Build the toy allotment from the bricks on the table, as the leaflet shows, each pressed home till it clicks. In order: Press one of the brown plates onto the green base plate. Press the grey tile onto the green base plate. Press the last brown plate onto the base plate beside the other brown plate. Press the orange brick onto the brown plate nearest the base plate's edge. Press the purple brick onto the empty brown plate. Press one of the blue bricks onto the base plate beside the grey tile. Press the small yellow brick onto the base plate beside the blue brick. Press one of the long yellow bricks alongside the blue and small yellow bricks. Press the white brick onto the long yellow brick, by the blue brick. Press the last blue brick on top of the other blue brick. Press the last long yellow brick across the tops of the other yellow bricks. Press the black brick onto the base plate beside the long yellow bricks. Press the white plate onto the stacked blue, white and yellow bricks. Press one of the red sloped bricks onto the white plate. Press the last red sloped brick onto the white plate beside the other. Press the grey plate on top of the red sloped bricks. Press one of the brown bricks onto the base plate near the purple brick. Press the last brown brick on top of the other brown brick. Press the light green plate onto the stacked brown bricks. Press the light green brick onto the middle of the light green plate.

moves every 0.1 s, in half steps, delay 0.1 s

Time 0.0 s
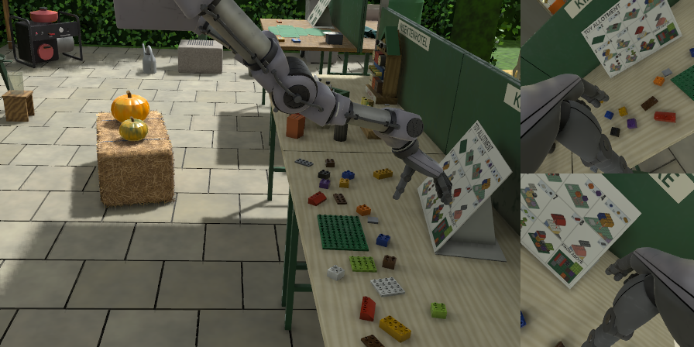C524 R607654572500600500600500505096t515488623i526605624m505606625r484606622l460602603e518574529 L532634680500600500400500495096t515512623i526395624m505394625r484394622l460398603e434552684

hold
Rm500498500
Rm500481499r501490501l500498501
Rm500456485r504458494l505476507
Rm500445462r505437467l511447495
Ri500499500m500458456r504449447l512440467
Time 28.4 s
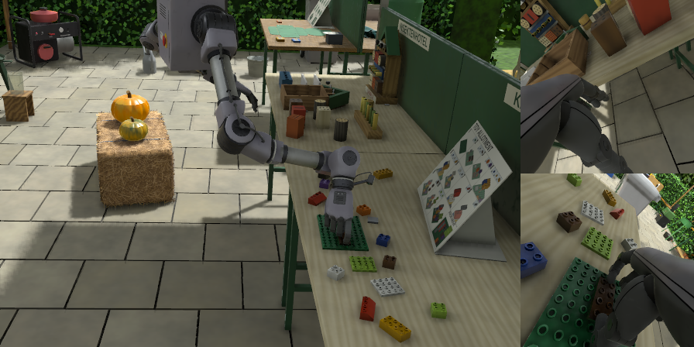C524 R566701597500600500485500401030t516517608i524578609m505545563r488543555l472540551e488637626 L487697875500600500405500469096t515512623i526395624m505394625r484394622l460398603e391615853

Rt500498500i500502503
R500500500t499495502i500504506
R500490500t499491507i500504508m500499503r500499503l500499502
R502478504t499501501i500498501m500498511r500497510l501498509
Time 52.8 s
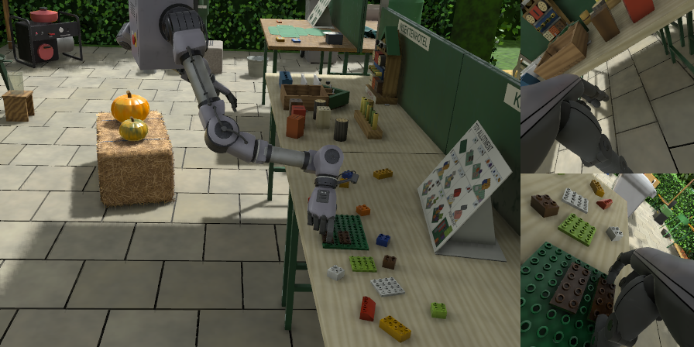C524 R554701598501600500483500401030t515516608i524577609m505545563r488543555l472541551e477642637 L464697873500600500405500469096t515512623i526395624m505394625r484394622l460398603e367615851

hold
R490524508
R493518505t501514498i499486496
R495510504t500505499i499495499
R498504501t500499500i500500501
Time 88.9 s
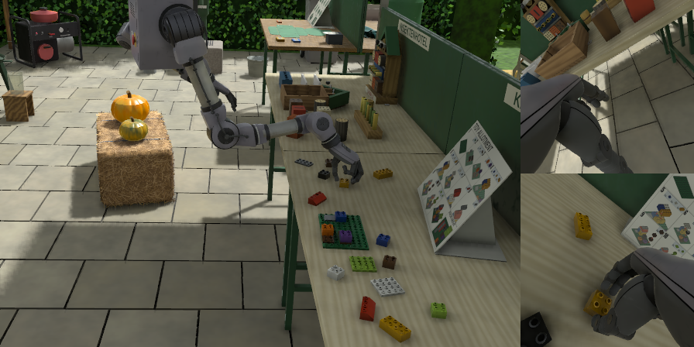C524 R580697690500600500599500489038t515520624i523573626m505573625r489540566l473538559e476657682 L463697874500600500405500469096t515512623i526395624m505394625r484394622l460398603e367615852

R500504500t500504500i499494499m500496500
Rt500504500i499494499m500496500
Rt500499500i500499500m500496500
Rm500496500
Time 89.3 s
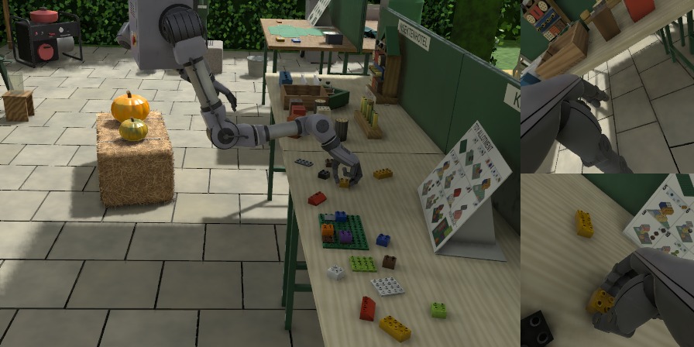C524 R580699690500600500599500489029t515523624i522567625m505568625r489540566l473538559e475657682 L463697874500600500405500469096t515512623i526395624m505394625r484394622l460398603e367615852

Rt501506499i500497499m500498499
Rt502521495i499490497m500493497r500500498l500500498
Rt503533489i499485495m500488494r500500497
Rt503535487i499483495m500485494l500500497
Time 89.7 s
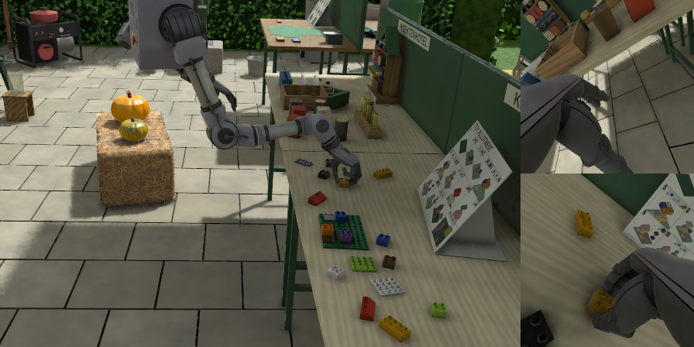C524 R580699690500600500599500489027t515524624i522566625m505566625r489540565l473538559e475657682 L463697874500600500405500469096t515512623i526395624m505394625r484394622l460398603e367615852

R500498500i499482494r500500497
R500486500r500500497l500500498
R496472502t505533487m500484493l500500498
R484454502500496500500r500500497l500500498
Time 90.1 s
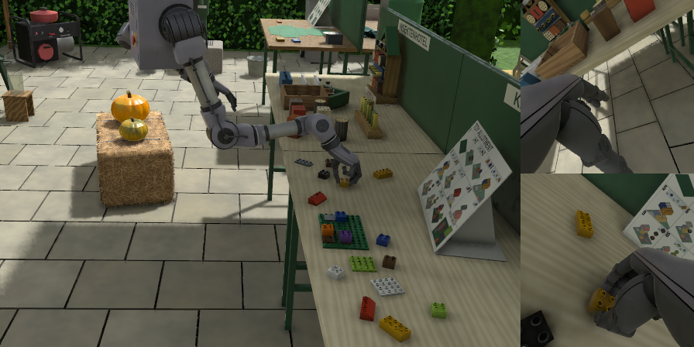C524 R580698690500600500599500489025t514526624i522566625m505566625r489540561l473538556e475657682 L463697874500600500405500469096t515512623i526395624m505394625r484394622l460398603e367615852

R464446506500492500500
R443458508500488500500r500501497l500501498
R431478511500484500500
R443494508501486502500
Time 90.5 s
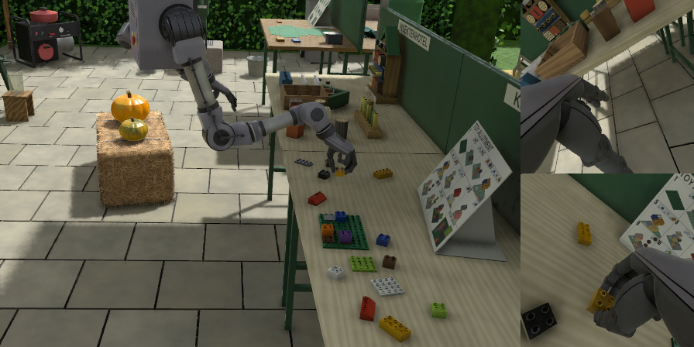C524 R573688691500600500600500494025t514526624i522566625m505566625r489540558l473538554e471658680 L463697874500600500405500469096t515512623i526395624m505394625r484394622l460398603e367615852

R463498504501492502500r500501499l500501498
R486500502
R496500502
Rr500501499l500501499
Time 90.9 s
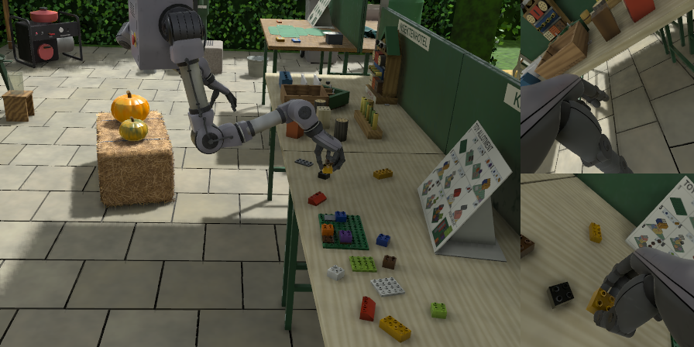C524 R565687692500600500600500501025t514526624i522566625m505566625r488542557l472539551e463660679 L463697874500600500405500469096t515512623i526395624m505394625r484394622l460398603e367615852

hold
R500500500
B499494500
B496484500
B492472500
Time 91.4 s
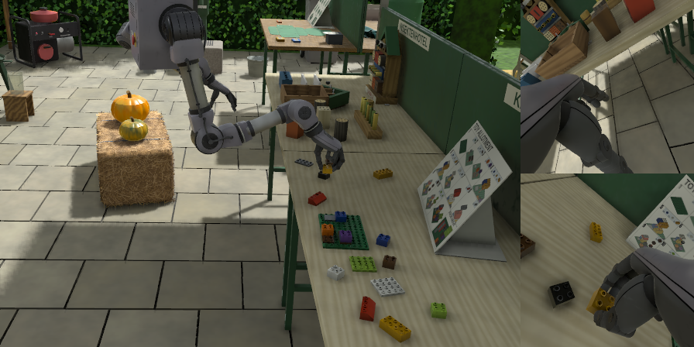C524 R564687692500600500600500501025t514526624i522566625m505566625r488543556l472540550e463660678 L463697873500600500405500469096t515512623i526395624m505394625r484394622l460398603e367615851

B489461500
B487451499
B485443499
B483438500
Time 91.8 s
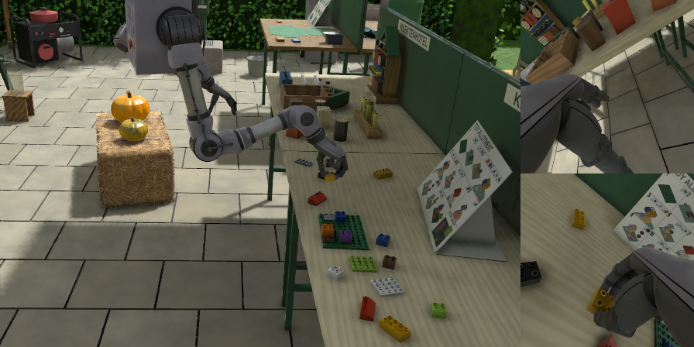C524 R565687674500600500600500501025t514526624i522566625m505566625r488543556l472540550e464660663 L464697855500600500405500469096t515512623i526395624m505394625r484394622l460398603e368615836

B482436500
B482434500
B482434499
B484440499
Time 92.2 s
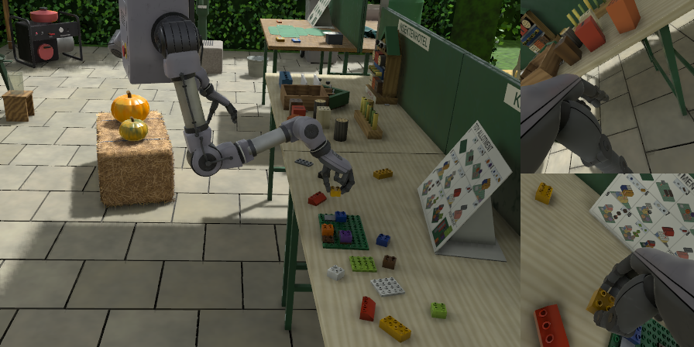C524 R566687645500600500600500501025t514526624i522566625m505566625r488543556l472540550e465660635 L466697826500600500405500469096t515512623i526395624m505394625r484394622l460398603e369615808

B485445499
B487453500
B490463500
B493473500
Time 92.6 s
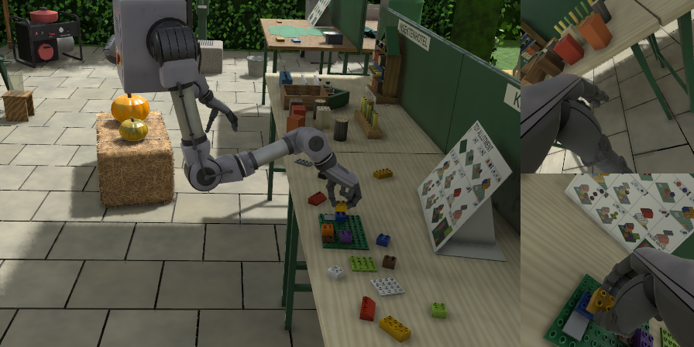C524 R567687622500600500600500501025t514526624i522566625m505566625r488543556l472540550e466660611 L467697803500600500405500470096t515512623i526395624m505394625r484394622l460398603e371615784

B496485500
hold
hold
hold
